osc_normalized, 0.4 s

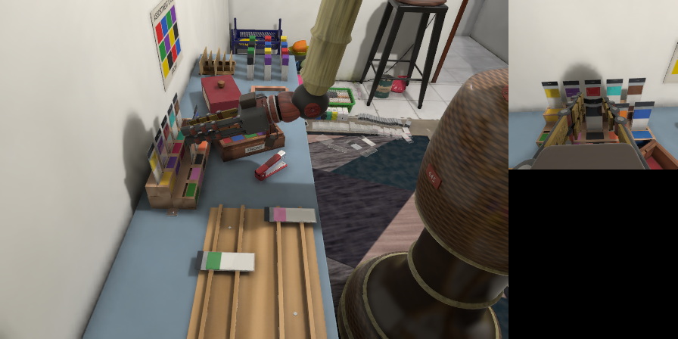R 748 -107 126, 96 -2 -28, -3 -100 -1, 39. Camera 611 536 553, -1 -76 -65, -100 1 0

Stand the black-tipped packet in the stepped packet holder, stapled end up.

[0.005, 0.002, -0.088, 0.000, 0.000, 0.000, 0.43]
